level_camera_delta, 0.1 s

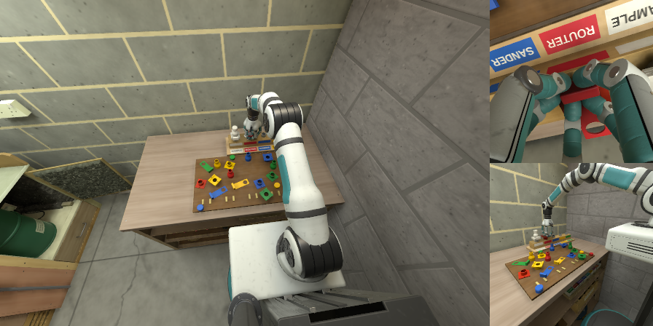R 45 752 750, 0 100 2, -43 -2 90, 16, tips 0 -14 146, 18 -8 145, 10 17 145, -7 12 147, -18 -6 145. Base. Head -7 54. Camera 876, 0 81 58, 100 0 0

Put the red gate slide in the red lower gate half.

R500500500500500500524t500487500i514498501m509509501r491510499l490497501
